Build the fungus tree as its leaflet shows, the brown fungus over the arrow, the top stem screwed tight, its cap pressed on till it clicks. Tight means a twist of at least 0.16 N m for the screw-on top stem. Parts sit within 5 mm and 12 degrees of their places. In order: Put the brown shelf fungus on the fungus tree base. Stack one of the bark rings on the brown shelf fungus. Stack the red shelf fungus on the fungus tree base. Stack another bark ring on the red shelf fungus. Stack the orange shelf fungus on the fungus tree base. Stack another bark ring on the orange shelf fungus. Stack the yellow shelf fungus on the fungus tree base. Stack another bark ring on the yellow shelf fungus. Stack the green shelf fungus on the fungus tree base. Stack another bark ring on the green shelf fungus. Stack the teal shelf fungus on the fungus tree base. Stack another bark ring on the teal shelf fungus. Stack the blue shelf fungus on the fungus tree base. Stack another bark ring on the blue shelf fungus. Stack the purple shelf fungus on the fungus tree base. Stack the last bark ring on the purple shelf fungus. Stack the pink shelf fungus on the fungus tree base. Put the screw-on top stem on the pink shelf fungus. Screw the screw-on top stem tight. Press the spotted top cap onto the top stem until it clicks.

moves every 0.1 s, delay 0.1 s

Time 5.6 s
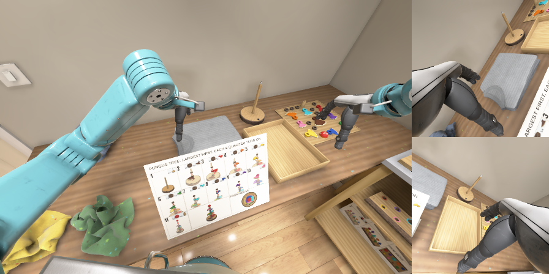C547 R591576328500600500510500600096t515488623i521606624m504606625e620574257 L485579337500600500490500401096t515512623i521394624m504394625e425573300 E506547

hold
Rm500498500
Ri498500500m500481499
Ri496500500m500456485
Ri495500500m501445462
Rm502460457
Ri498500500m502483470
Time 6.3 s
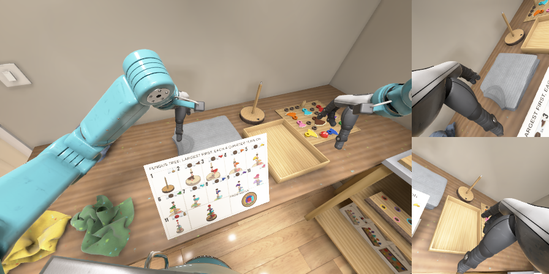C547 R591576328500600500510500600076t515488623i517605624m505552599e620574257 L485579337500600500490500401096t515512623i521394624m504394625e425573300 E506547

hold
Rm500499494
Rm500500495
L500496503499499500500
L500489508498498499500e501486507
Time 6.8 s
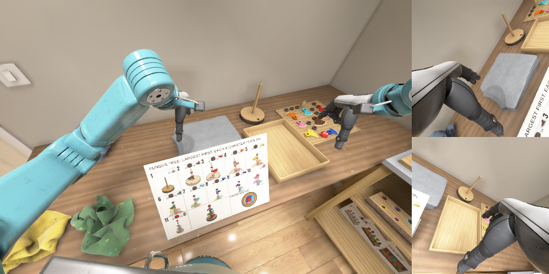C547 R591576328500600500510500600072t515488623i516605624m506543575e620574257 L485579337500600500490500400096t515512623i521394624m504394625e425573300 E506547

L499480517493493497500e500471514
L498473525487487495500e503458518
L497468534482482492500e506450518
L497465541479478489500e509444515
L496467543480476487500e511445511
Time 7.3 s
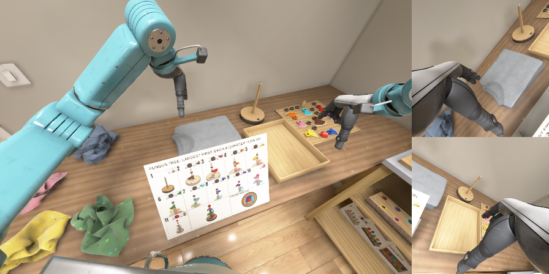C547 R591576328500600500510500600072t515488623i516605624m506544574e620574257 L485566349511597479510478403096t515512623i521394624m504394625e426557307 E506547

L496472541483478487500e514452507
L496481534488483490500e514462504
L498487526494490494500e512472501
L499493516499495497500e507482501
Le501494500
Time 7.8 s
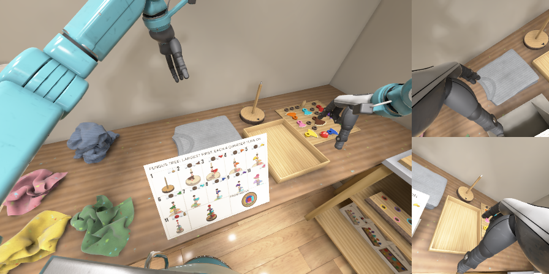C547 R591576328500600500510500600072t515488623i516605624m506544574e620574257 L484554366536586464531453418096t515512623i521394624m504394625e434533310 E506547

L499500501
hold
hold
B500498501
B501493504
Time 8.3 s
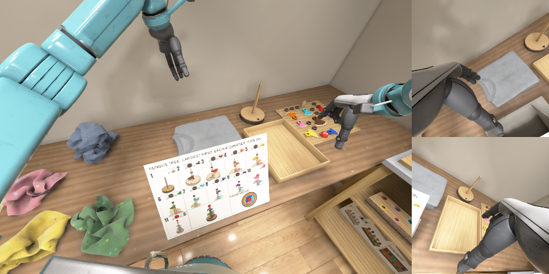C547 R591576328500600500510500600072t515488623i516605624m506544574e620574257 L484554367536586465532453417096t515512623i521394624m504394625e434532310 E506547

B501486509
B502479514
L502500500 B503472519
B504465523
B504458527
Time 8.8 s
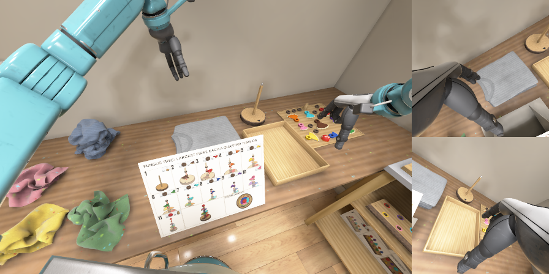C547 R591576328500600500510500600072t515488623i516605624m506544574e619574257 L484554367537586465532453417096t515512623i521394624m504394625e433532311 E506547

B505453530
B506448534
B507443537
B508439540
B508436543
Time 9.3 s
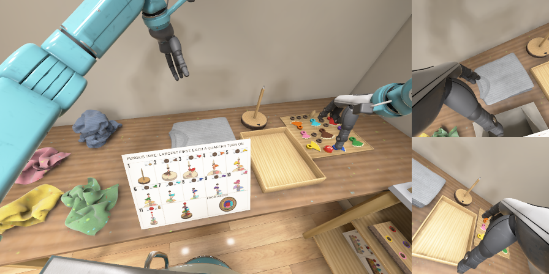C547 R591576328500600500510500600072t515488623i516605624m506544574e618574256 L484554367537586465532453417096t515512623i521394624m504394625e432532311 E506547

B508433544
B509431545
B509429546
B509429547
B509429547
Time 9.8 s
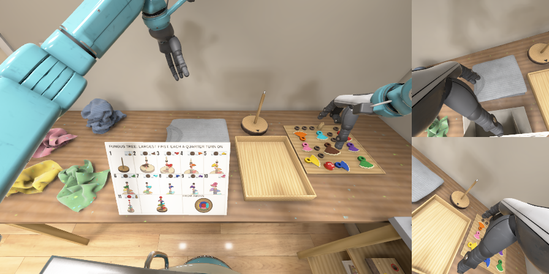C547 R591576328500600500510500600072t515488623i516605624m506544574e617574256 L484554367537586465532453417096t515512623i521394624m504394625e431532312 E506547

B509431546
B509432544
B508435542
B507438541
B507442538
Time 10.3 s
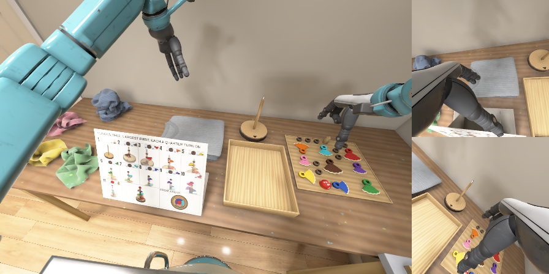C547 R591576328500600500510500600072t515488623i516605624m506544574e617574256 L484554367536586465532453417096t515512623i521394624m504394625e431532311 E506547

B507447535
B506452532
B504457528
B503463524
B503470520
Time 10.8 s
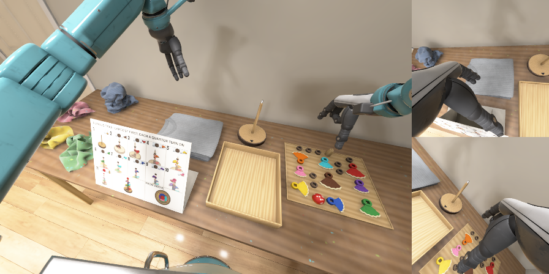C547 R591576328500600500510500600072t515488623i516605624m506544574e618574257 L484554367536586465532453417096t515512623i521394624m504394625e432532311 E506547

B503477515
B502484510
B501491506
hold
hold
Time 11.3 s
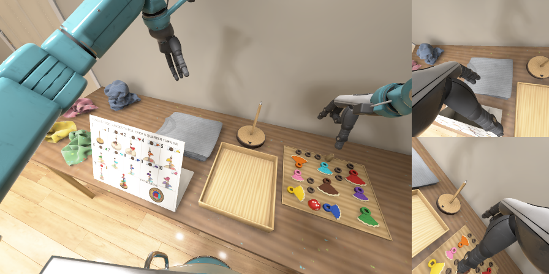C547 R591576328500600500510500600072t515488623i516605624m506544574e620574257 L484554367536586465532453417096t515512623i521394624m504394625e433532310 E506547

hold
hold
hold
R500501500 L500501500
R500506500e501505500 L500506500e502511502
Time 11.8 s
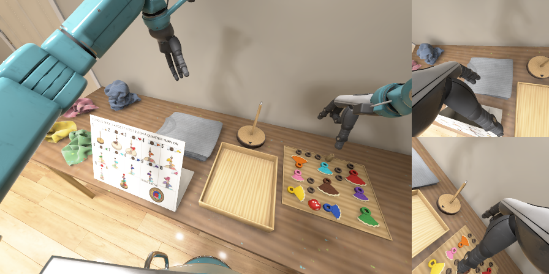C547 R591576328500600500510500600072t515488623i516605624m506544574e620574258 L484554367536586465532453417096t515512623i521394624m504394625e434532310 E506547

R500513501e502512501 L500514501e504522504
R500520501e502519502 L500521501e504530505
R500524501e503522501 L500524501e503532505
R500529500e503524498 L500529501e502536506
R500526500e503523500 L500526500e502533505
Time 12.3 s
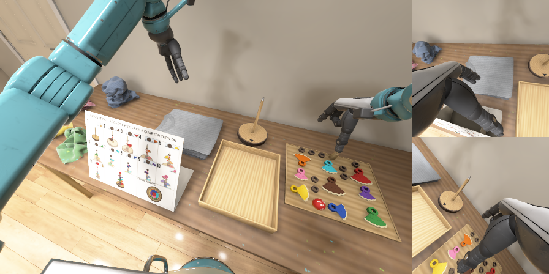C547 R591578326500600500510500600072t515488623i516605624m506544574e621573255 L484556365536586465532453418096t515512623i521394624m504394625e435535310 E506547

R500522500e503521502 L501523500499500500500e502529505
R500520500499500500500e503520503 L501521500e502527506
R500521500e503521503 L500521501e501527506
R500521501e503521502 L500521500e499527506
R500521500e503521502 L500521500e497525506
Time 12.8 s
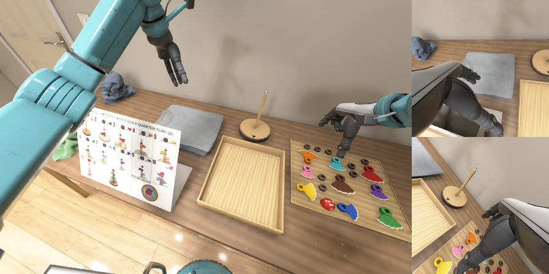C547 R590578322500600499510501600072t515488623i516605624m506544574e622573252 L483556361536586464532453418096t515512623i521394624m504394625e435540309 E506547

R501521500e503521501 L500522500e495523506
R500520500e503521502 L499520500e494521506
R500520500e504520502 L500519500e493520506
R500520500e504520502 L500520500e493521506
R500519500e505519502 L500519499e493520506
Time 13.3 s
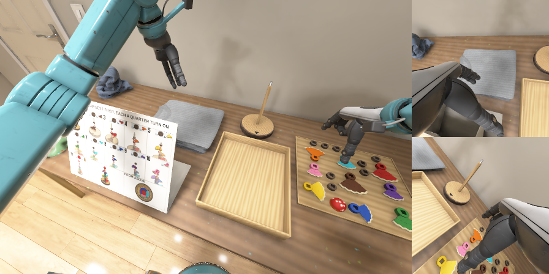C547 R590578318500600499510501600072t515488623i516605624m506544574e623572248 L483556357536586465532453418096t515512623i521394624m504394625e432541307 E506547

R500514499501500500500e505517504 L500513499e495517506
R500508499e504510503 L499507499501500500500e496511505
R500502499 L500502499
hold
L500500499
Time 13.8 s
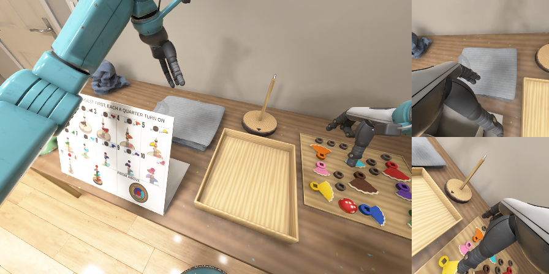C547 R590575314500600500510500600072t515488623i516605624m506544574e625572246 L482553353536587466532454417096t515512623i521394624m504394625e429541307 E506547

hold
hold
E493497
E471487
E439472
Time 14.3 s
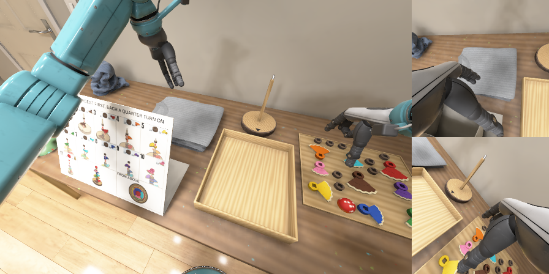C547 R588576316500600500508500600072t515488623i516605624m506544574e625572248 L481553352537586466533453418096t515512623i521394624m504394625e428541305 E505547

E406457
E386448
E382446
E397453
E428467
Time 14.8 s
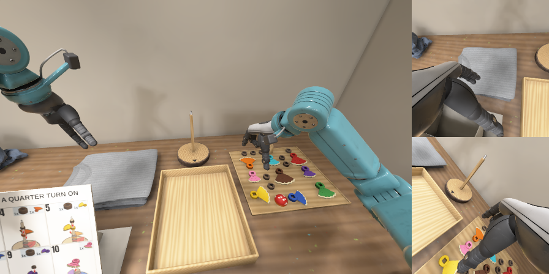C533 R534581344500600500458500591072t515488623i516605624m506544574e599577304 L422559323549586489569453445096t515512623i521394624m504394625e400546256 E475533

hold
hold
hold
hold
hold
hold
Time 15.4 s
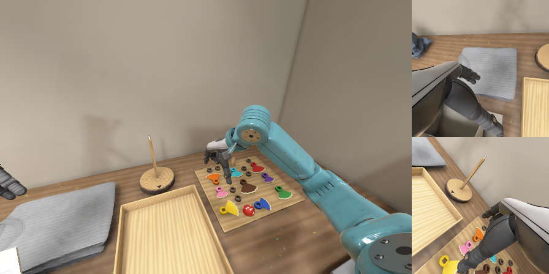C528 R511583347500600500441500581072t515488623i516605624m506544574e583579320 L406561305550586498579453459096t515512623i521394624m504394625e396548235 E464528

hold
Re506492501
Re515481502
Re520474502
Re518472502
Re516473501
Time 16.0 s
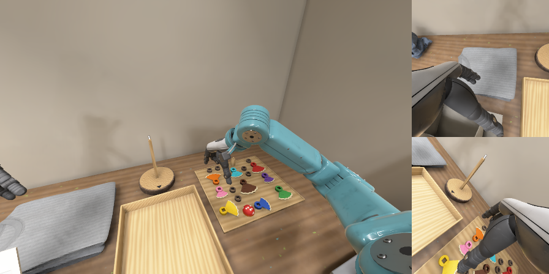C528 R511583347500600500442500581072t515488623i516605624m506544574e588573321 L405561305550586498579453459096t515512623i521394624m504394625e396548235 E464528

Re513476500
hold
hold
hold
hold
hold
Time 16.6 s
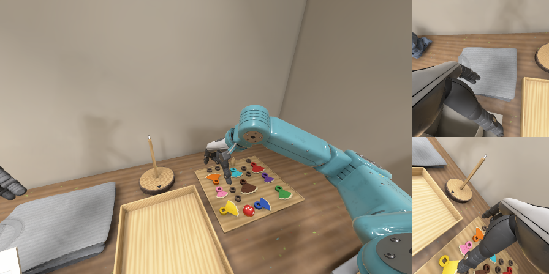C528 R511583347500600500441500581072t515488623i516605624m506544574e593564321 L406561305550586498579453459096t515512623i521394624m504394625e396548235 E464528

R508502504500502501500t500504501i500497501
R517505508499506502500t500509501i500491501
R526509512497515506500t500511501i500489501
R532512515495524511500t500513500i500488500
R536514517495531514500t500512500i500487500
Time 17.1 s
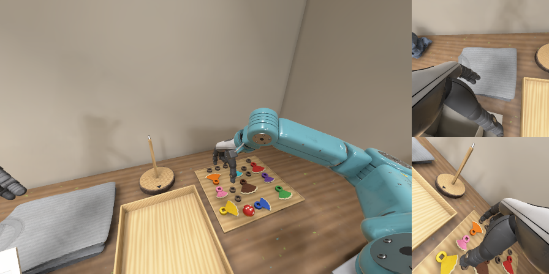C528 R519586351494600497455499589056t515498624i516595625m506544574e600560316 L406561305550586498579453459096t515512623i521394624m504394625e396548235 E464528

R537515517497534515500t500512500i500487500e529432470
R537516516499535516500t500514500i500487500e518440473
R537518515500535517500t500507500i500493500
R537519514503535517500t500509499i500492499m500500499
R535521513505536516500t500499500i500499500m500500499
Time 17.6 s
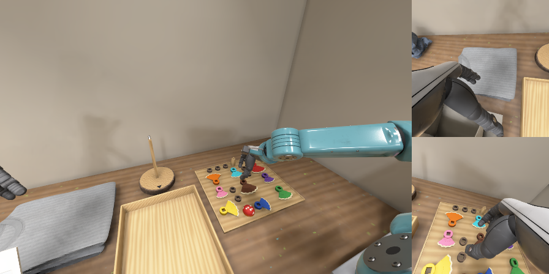C528 R537594360466594507515499599030t515515624i516577625m506544574e614532302 L405561305550586498578453459096t515512623i521394624m504394625e396548235 E464528

R533522512507536515500t500502500i500498500m500500501
R531525512508535514500t500504500i500495500m500500501
R526530514508530511500t501518497i501482497m500500497
R519534515507523508500t500501500i499500500m500500499
R510531513504513504500t499497501i499506501m500500501
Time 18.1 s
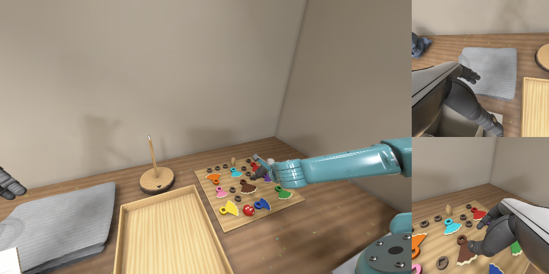C528 R553607368458581541568498574012t516526623i516564624m506544573e615536302 L405561305550586498579453459096t515512623i521394624m504394625e396548235 E464528

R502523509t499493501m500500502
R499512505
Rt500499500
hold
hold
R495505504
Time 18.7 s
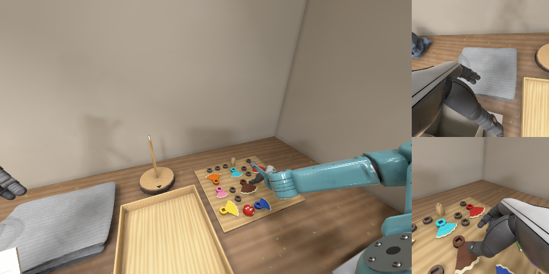C528 R554615372459579546573498568024t515520624i515574625m506543574e613544306 L405561305550586498579453459096t515512623i521394624m504394625e396548235 E464528

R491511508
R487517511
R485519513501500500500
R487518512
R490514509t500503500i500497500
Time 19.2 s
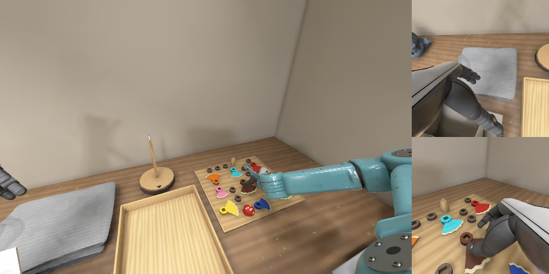C528 R549622376459579546573498569024t515520624i515574625m506543574e609554309 L405561305550586498579453459096t515512623i521394624m504394625e396548235 E464528

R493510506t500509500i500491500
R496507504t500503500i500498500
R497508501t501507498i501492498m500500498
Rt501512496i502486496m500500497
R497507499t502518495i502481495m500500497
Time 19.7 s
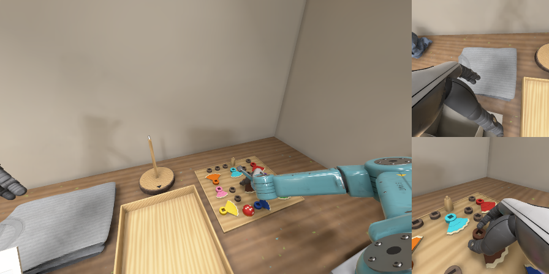C528 R547625380460578548573496568016t515526624i516570625m506543574e606560311 L405561305550586498579454459096t515512623i521394624m504394625e396548235 E464528

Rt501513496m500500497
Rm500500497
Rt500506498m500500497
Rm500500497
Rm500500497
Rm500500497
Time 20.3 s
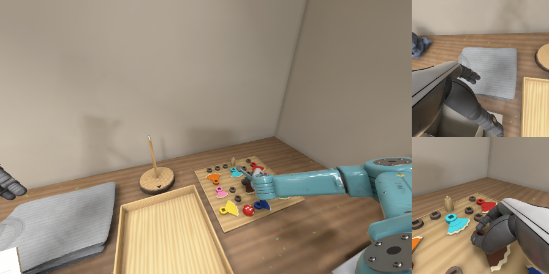C528 R547625380460578548573496568002t517537621i516564624m506544567e606560311 L405561305550586498579453459096t515512623i521394624m504394625e396548235 E464528

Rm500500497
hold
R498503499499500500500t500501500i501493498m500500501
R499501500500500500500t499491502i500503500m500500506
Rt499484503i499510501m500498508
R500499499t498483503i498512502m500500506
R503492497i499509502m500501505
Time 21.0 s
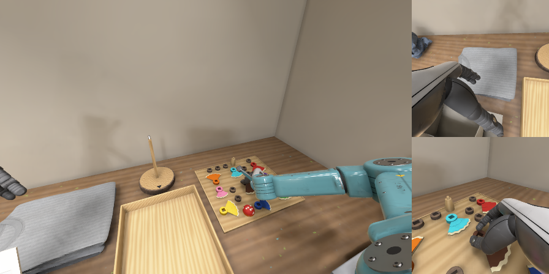C528 R547625380460578548573496568010t516529623i516567624m507543570e606560311 L406561305550586498579453459096t515512623i521394624m504394625e396548235 E464528

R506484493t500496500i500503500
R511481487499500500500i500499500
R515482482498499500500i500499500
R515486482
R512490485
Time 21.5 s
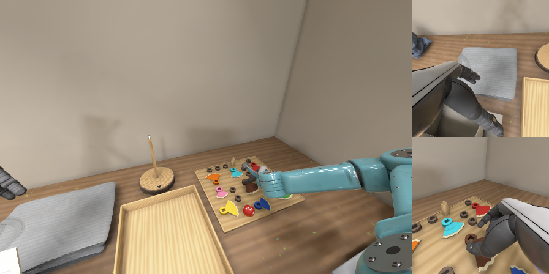C528 R551618375460579547573496568024t515520624i515574625m507544574e610551308 L406561305550586498579453459096t515512623i521394624m504394625e396548235 E464528

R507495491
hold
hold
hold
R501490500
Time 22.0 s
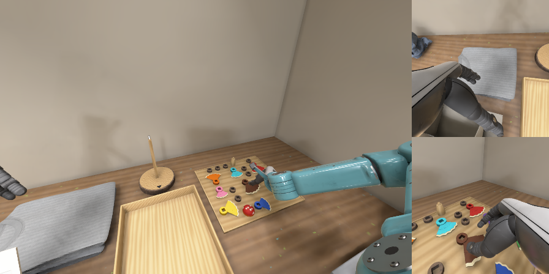C528 R554616371460579546573497569024t515520624i515574626m507544574e613544306 L406561305550586498579453459096t515512623i521394624m504394625e396548235 E464528

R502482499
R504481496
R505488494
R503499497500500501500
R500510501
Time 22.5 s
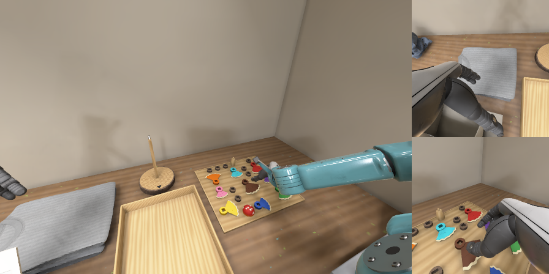C528 R556609369460579546573497569024t515520624i515574626m507544574e614538303 L405561305550586498579453459096t515512623i521394624m504394625e396548235 E464528

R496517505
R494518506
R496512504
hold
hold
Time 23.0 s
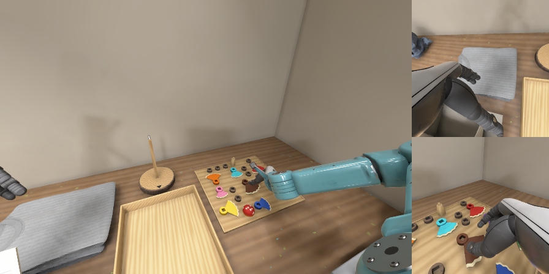C528 R554616371459579546573497569024t515520624i515574626m507544574e613544306 L406561305550586498579453459096t515512623i521394624m504394625e396548235 E464528

hold
R504500505500497500500
R507503510500493500500
R500511513499488500500
R490519515499484500500
R485522513500486500500
